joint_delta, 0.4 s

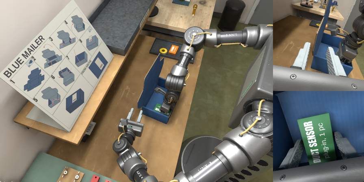R joints 82 -15 -118 82 -64 -14 5, 447 76 20, 18 2 -98, 6 -100 0, 67. L joints 62 63 -97 94 5 43 62, 528 251 189, 24 -96 -14, -97 -24 0, 35. Torso joints 766. Base. Camera 269 705 1073, 29 -52 -80, -87 -50 0

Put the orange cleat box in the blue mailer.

R558512551562451529543500 L500500500501500500500500 B500500500
